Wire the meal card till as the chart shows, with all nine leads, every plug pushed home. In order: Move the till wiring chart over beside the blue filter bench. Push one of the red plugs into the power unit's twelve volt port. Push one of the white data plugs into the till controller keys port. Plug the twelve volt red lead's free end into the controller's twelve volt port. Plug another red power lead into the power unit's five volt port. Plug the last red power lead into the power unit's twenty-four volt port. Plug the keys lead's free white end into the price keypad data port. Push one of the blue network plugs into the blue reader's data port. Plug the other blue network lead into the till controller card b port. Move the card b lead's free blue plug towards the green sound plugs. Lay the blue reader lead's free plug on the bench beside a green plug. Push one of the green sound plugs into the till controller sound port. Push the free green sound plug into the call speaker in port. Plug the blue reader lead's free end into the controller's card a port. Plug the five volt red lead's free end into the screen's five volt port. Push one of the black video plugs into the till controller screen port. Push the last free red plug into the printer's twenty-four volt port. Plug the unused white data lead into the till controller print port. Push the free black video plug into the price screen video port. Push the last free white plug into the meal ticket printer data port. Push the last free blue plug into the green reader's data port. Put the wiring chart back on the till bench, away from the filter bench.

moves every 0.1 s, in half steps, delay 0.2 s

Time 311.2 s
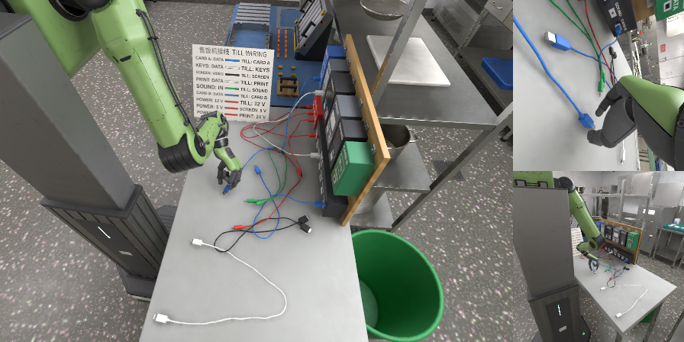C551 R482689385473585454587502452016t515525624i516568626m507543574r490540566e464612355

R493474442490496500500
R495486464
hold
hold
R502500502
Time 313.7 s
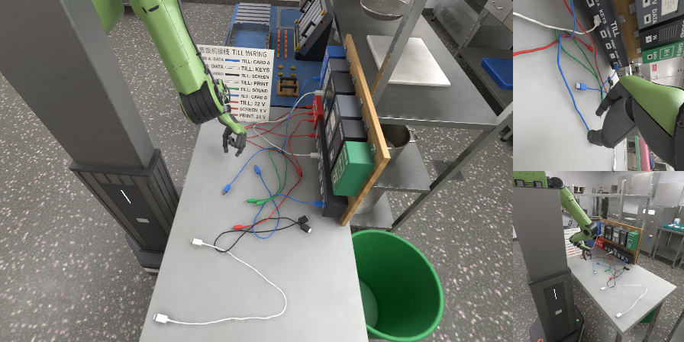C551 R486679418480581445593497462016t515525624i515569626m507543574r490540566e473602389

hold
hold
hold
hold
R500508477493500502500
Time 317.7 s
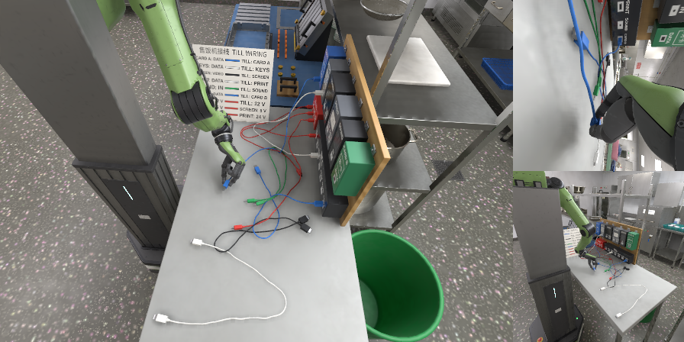C551 R484688388470561427591495459002t515533624i517557626m507543569r490540561e467603387

Rm500500497r500501497
hold
R498498499m500501498r500501498
R498482501499500498500
R496464507499498498500
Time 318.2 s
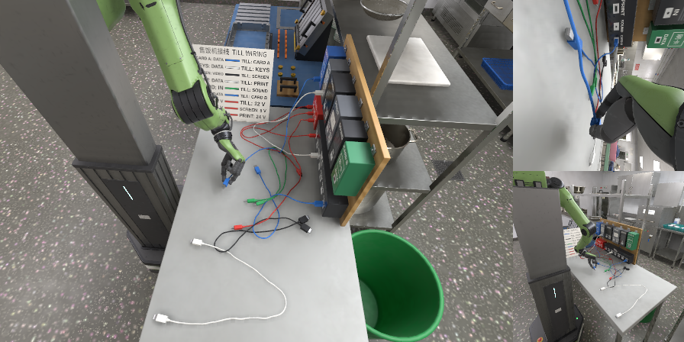C551 R484686388471561426591495460002t515533624i516557626m507544564r490541557e468601386

R498450514502492499500m500501499r500502499
R499440518509488498500
R507432527516484496500t502514496i502486495
R513430533520480497500t502517494i502483493
R515444535516478503500t503519493i503480492
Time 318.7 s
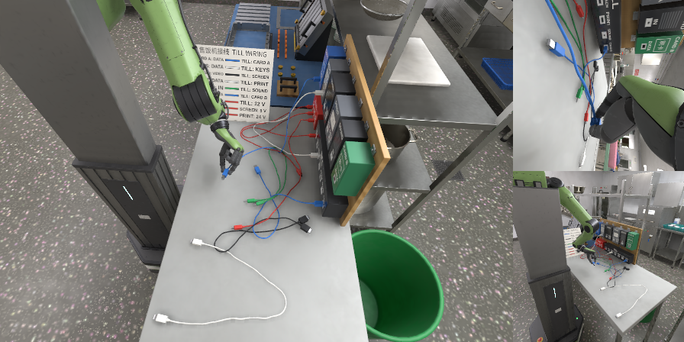C551 R484672392479566428594495467003t515533624i516557626m507545563r490543556e473592379

R512462537508476509500t503522492i504478491
R517482542500474515500t504524490i505476489
R522498546494472519500t504526489i505473487
R526506547490472520500t503519493i504480491
R528510546488472519500t502511496i502487495m500500499
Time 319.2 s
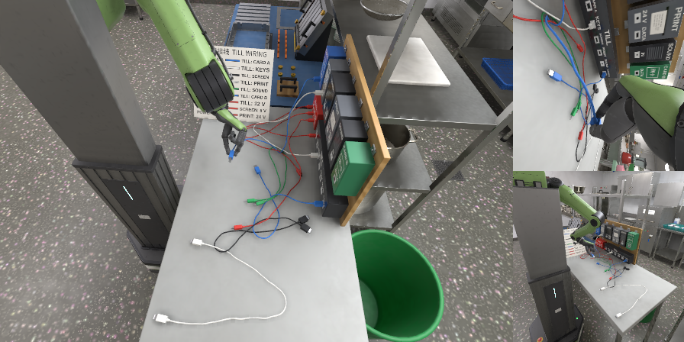C551 R489663402488570429599504488002t515534624i516557626m507545563r490543556e481585379

R528512546488470519500
R529512544488470519500t502512496
R528510546488470519500
R528510546488470519500
R527508545488470519500
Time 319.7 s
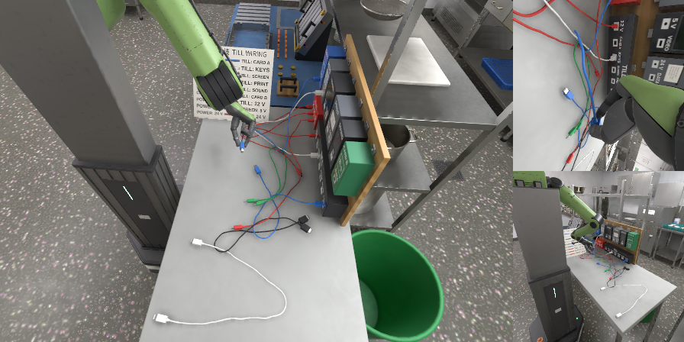C551 R498666415498559419595526516003t515533624i516557626m507545562r490543556e486591388

R527508545489470518500
R527506545489470518500
R526506547489470518500
R524504546489470518500
R526502547489468516500
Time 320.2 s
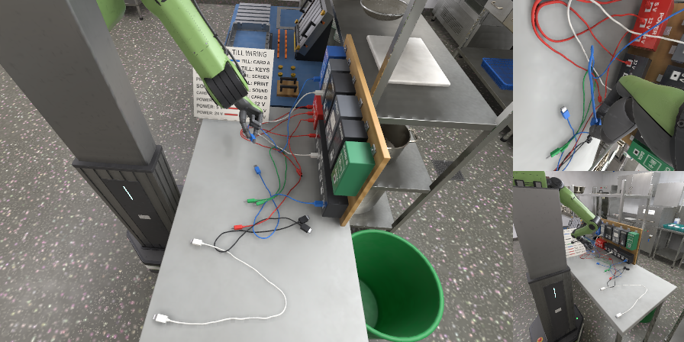C551 R505668426510551414583543535003t515533624i516557626m507545562r490543556e488595395

R527500545489468516500
R527500545490466514500t502514496i502486495m500500501
R527500545492468512500t502513497i502488496
R527500545492470512500
R524498540491472508500t502513496
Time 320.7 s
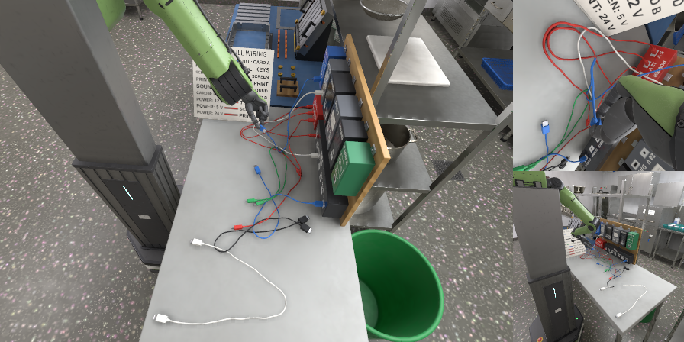C551 R513668439530545416562558552003t515533624i516557626m507545563r490543556e490598402

R520496533494478507500i502487495
R511498518497486503500
hold
hold
hold
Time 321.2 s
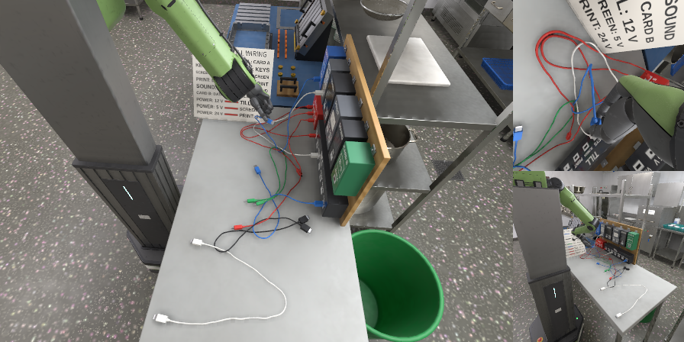C551 R519668448543542420547565560003t515534624i516557626m507545563r490543556e492599406

hold
hold
R500504500
R500516500e500518500
R498532499e500534500
R498536499e500540500
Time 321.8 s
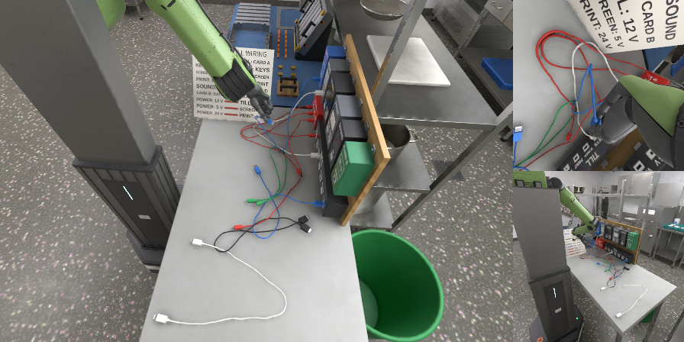C551 R519668447543542420547565560003t515534624i516557626m507545563r490543556e492599406

R499528502e500530500
hold
R500502500
hold
hold
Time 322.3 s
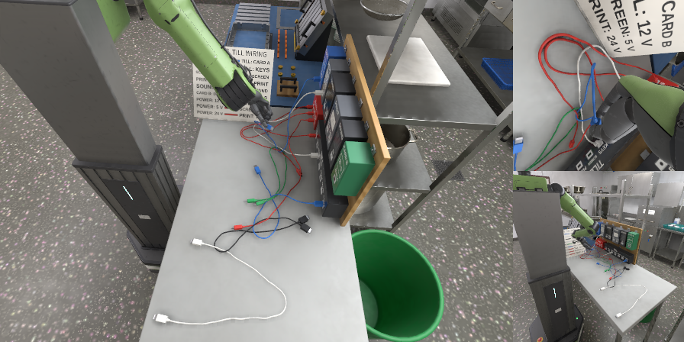C551 R519675448543542420547565560003t515534624i516557626m507545563r490543556e492606406

hold
R511504497493494502500
R523508494484486504500
R529512492479480507500
R534516491477476508500
R536516490474476509500
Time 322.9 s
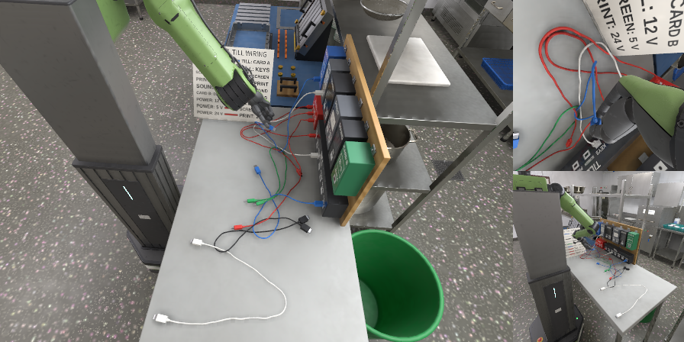C551 R522676447548537420542570558003t515534624i516557626m507545563r490543556e493606407

R536514490474478509500t501514496i502485495
R536516490474478509500t502516495i503483494
R536516490472480511500t502519493i504480492
R536514492472482511500t503522492i504478491
R536514492472482511500t503524490i502475488
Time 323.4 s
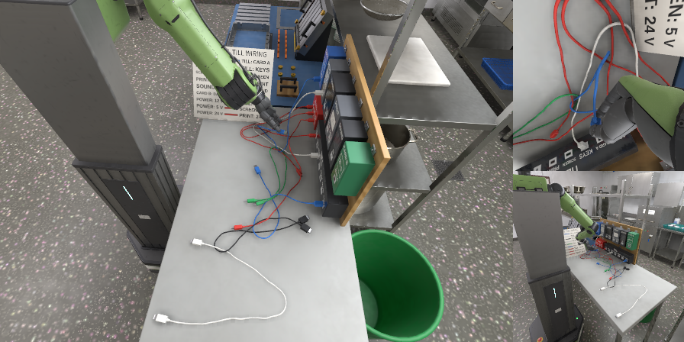C551 R533680444562523425524586546002t515534624i516557626m507545563r490543556e492608410

R536514492471484513500t506525489i500473486
R534514491471486513500i503473487
R537514494471488514500t506525490i503472486
R541514495473490513500
R547514495478494510500
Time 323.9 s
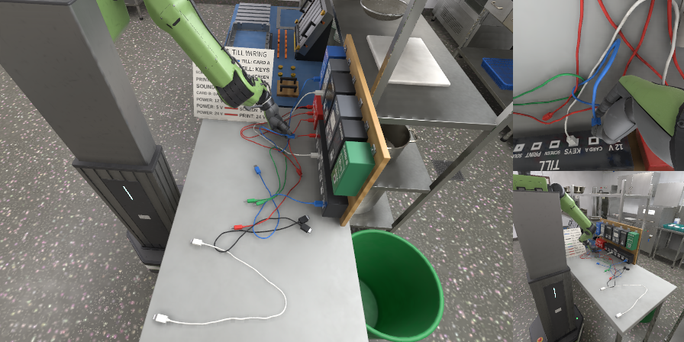C551 R543684441571511430508597522001t512534623i516556626m507545563r490543556e491612418

R550512494486496506500t506523492i504475489m500500499
R532506497493498504500t505515495i502482493
Rt505512497i502485495
R499500498
hold
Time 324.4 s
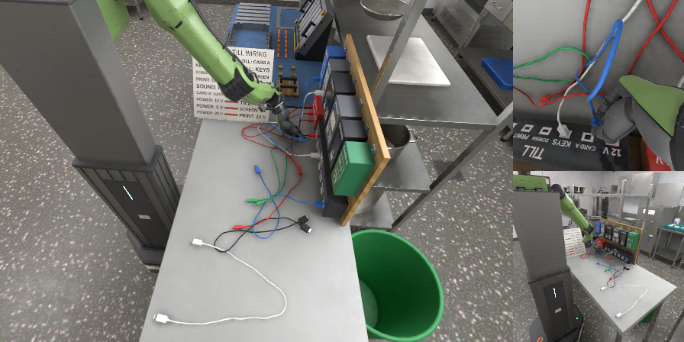C551 R554686441573506432499600508002t512533624i516556626m507545562r490543556e492613426

R501500498t504517495i503482493
R504500495502498499500t504521493i503479491
R510502478512496493500t504524491i503476489
R517504461520494487500t505526490i504474487
R521502462515494490500t506528489i504471486
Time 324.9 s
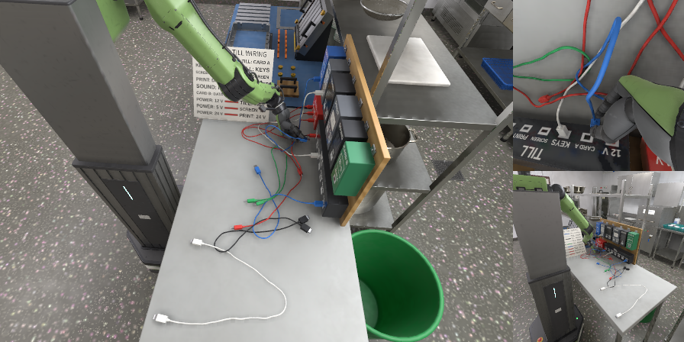C551 R554687440574506433501599510002t512533624i518555626m507545562r490543556e493612423

R519502476
R514500487t506526490i505474488
R512500495t506529489i505471486
R511500497
R513498499
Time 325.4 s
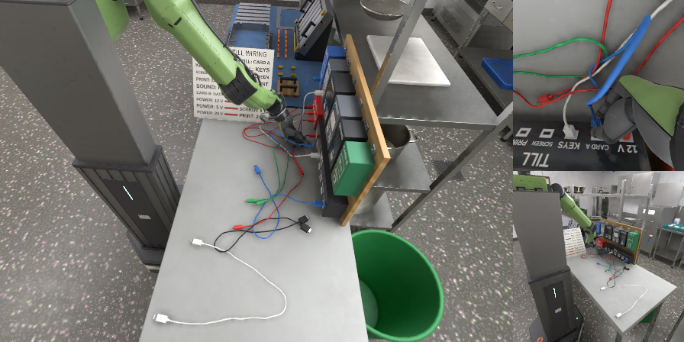C551 R558687433576508436506598519002t511533624i516555626m507545562r490543556e494609417

R513498499t507529488i505471485
R512498501
hold
R510500501
hold
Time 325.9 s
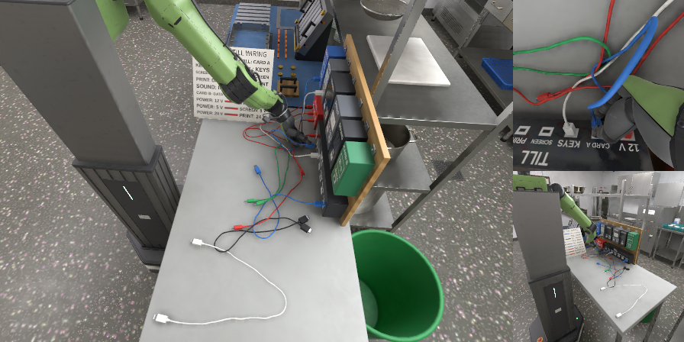C551 R559687433577507436506598519002t510533624i517554626m507545562r490543556e494609418

hold
R504500501
R498500501
R494500500
R492498500
R494496500
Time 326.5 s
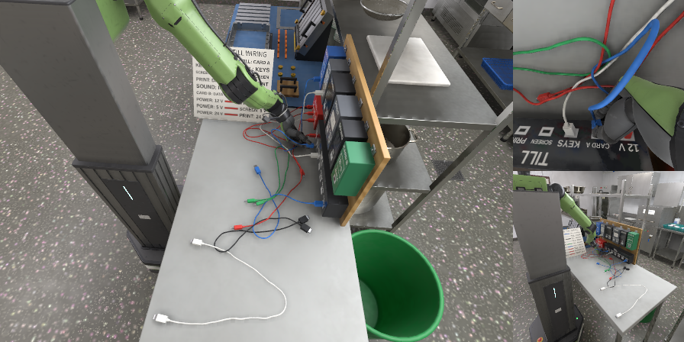C551 R559687433577508436506598519002t509533624i517554626m507545562r490543556e494609417

R496496501t508523493i504478491
R500496500t507515496i502485495
hold
R500500500500500500500t506517496
R500500500t506520494i504481492
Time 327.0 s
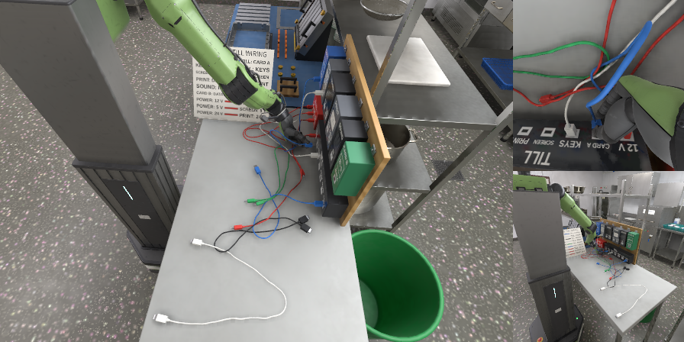C551 R558687433576507436506598519003t510532624i516555627m507545562r490543556e494609417

Rt505517495i503484494
R501500498t505517495
R501500496
R506500495i502483494
R509500496
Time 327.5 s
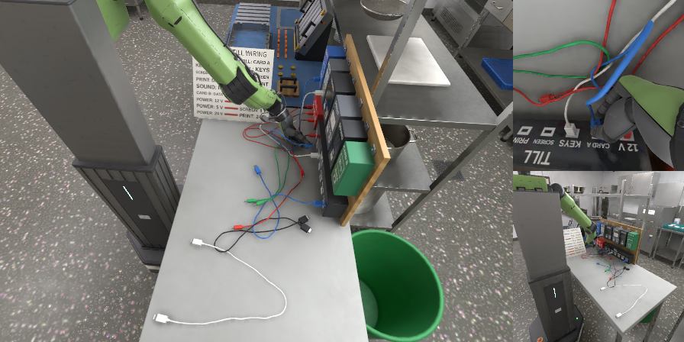C551 R558687433576507436506598519003t511532625i517555626m507545562r490543556e494609417

R511500499
R508500500t505519495i501482493
R506500500t505521493i500480491
Rt506524492i499477490
Rt507525491i496477489
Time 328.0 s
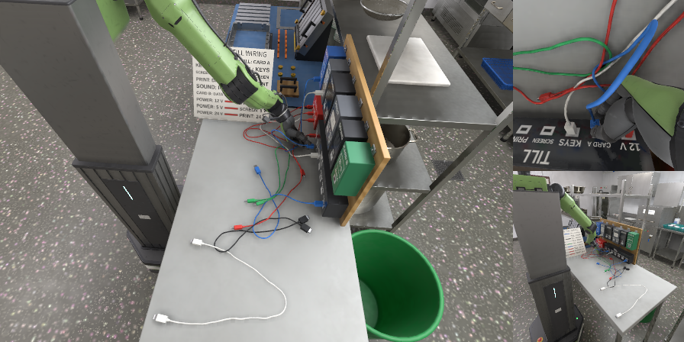C551 R559687432577507436506598518001t511534625i524553627m507545562r490543556e495609417

Rt509527490i499473487
Rt511529489i503470485
Ri504470485
Rt512530488
hold
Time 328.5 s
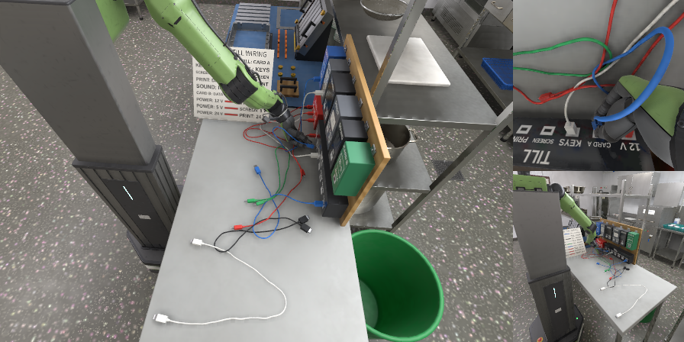C551 R559687432577507436506598518000t505534624i518553626m507545562r490543556e495609417

hold
R500500500
R494500500
R492500500
R490498499t515526491i504475488
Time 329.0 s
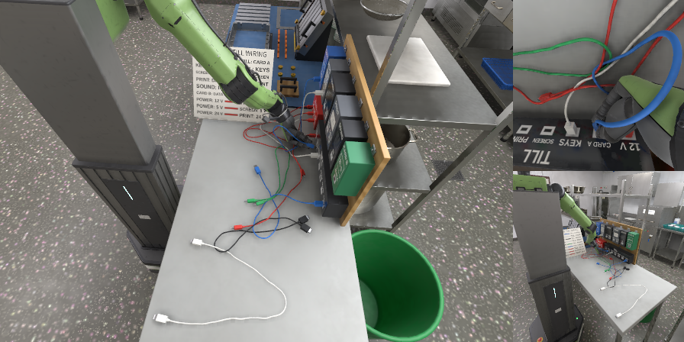C551 R559687432577507436506598518000t503535623i517552626m507545562r490543556e495609417

R492494500t514518496i502483493
R496492501t515515497i502486494
R499494502501500498500t514515497
hold
hold
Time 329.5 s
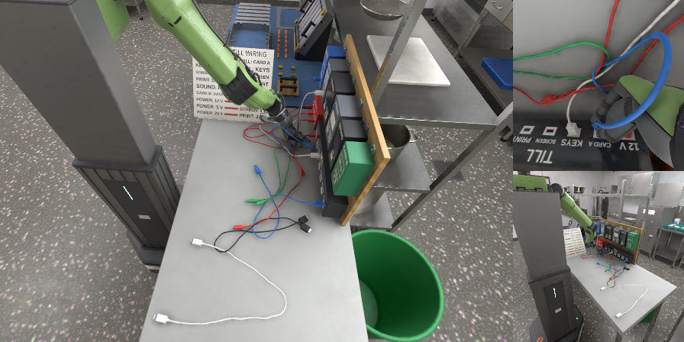C551 R557686432577507436507598519000t504535624i520552626m507545562r490543556e495608416

hold
hold
R499498502
R503498503
R512498503498500499500
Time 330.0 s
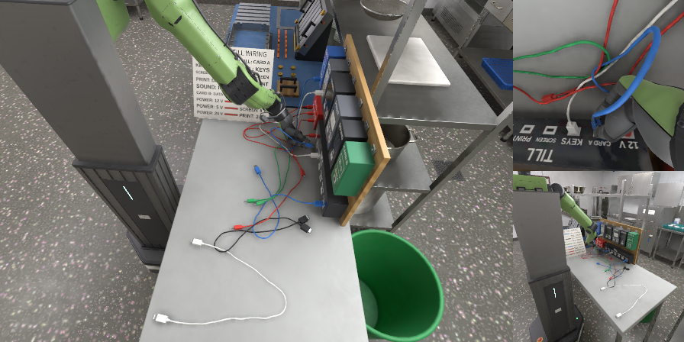C551 R557686432576507436507598519001t507534624i519554626m507545562r490543556e495608416

R521498500
R519498499t509518495i500482493
R515500500t510521494i501480492
Rt510524492i502477490
R512500501t510527491i504475489
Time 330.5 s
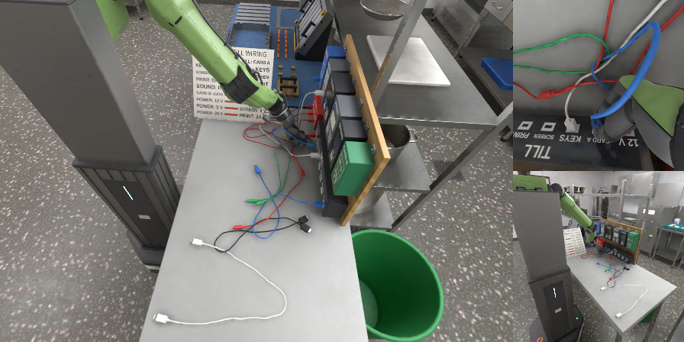C551 R560685433577506436507598518001t507534624i518554626m507545562r490543556e495608417

Rt511530489i505473487
Rt512533487i505471485
hold
hold
hold
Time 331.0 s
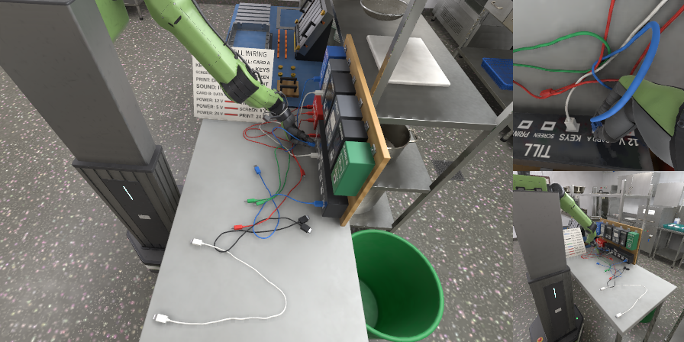C551 R560685432577506436507598517001t505532624i517551626m507545562r490543556e495608417

R504502501
R498500501
R494500500
R492500500
R494502498
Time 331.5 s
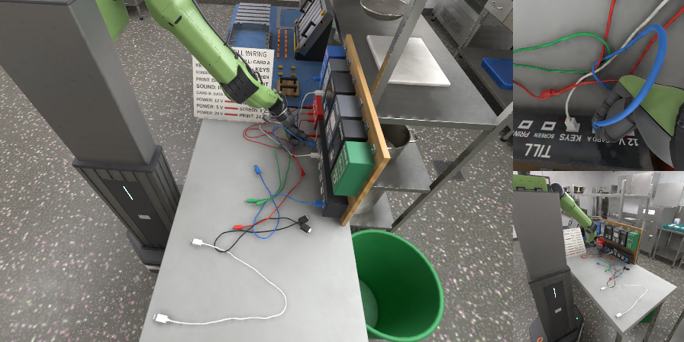C551 R559685432577506436507598518000t502534624i517550625m507545562r490543556e495608416

R497504497
Rt516523494i503480491
R501502498t516515498i502488495
Ri502487495
Rt517517497
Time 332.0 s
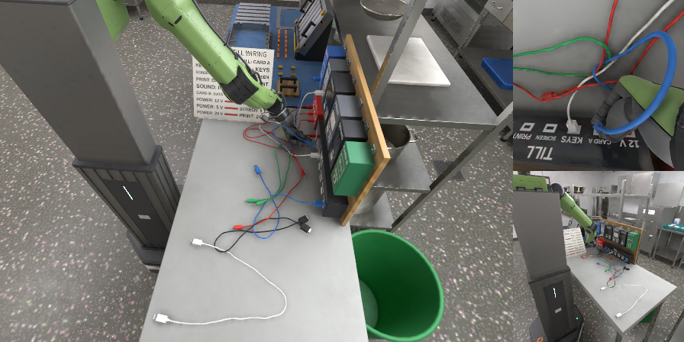C551 R558686432577506436507598518000t499537622i518549625m507545562r490543556e495608416

Ri499488495
hold
hold
R492498500
R484496499
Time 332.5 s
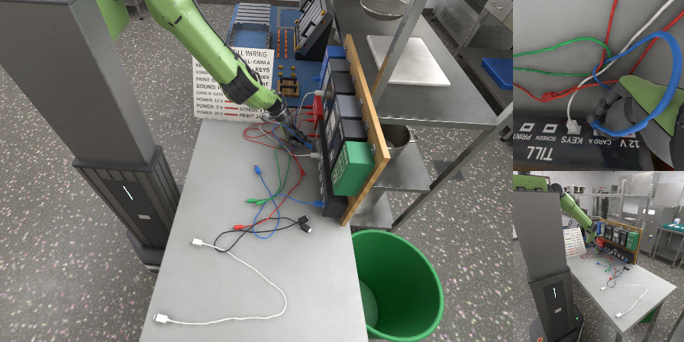C551 R558686432577506436507598518000t504539623i526547625m507545562r490543556e495608416

R473494500
R464490502
R456482500
R448474500
R439474501504504499500t512516496
